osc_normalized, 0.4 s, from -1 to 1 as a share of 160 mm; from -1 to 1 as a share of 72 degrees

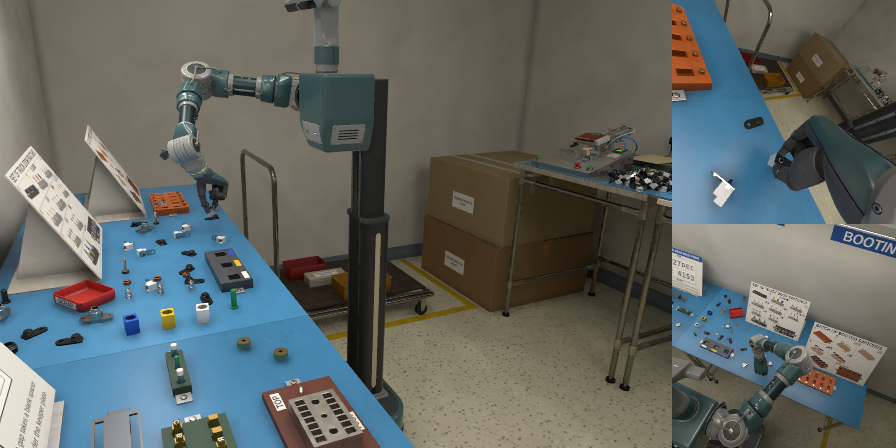R 397 -101 963, 1 0 -100, -82 -58 -1, 3, tips 15 32 124, 16 58 125, 6 43 68, -10 40 60, -21 40 54. Base. Camera 652 1424 1389, -39 -87 -30, -91 40 1

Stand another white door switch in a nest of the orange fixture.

[0.184, -0.607, 0.105, -0.005, -0.001, 0.282, 1.00, 0.000, 0.000, 0.000, 0.000, 0.000, 0.000, 0.001, 0.007, -0.027, 0.001, 0.010, -0.018, -0.003, 0.009, -0.019, 0.000, 0.000, 0.000]
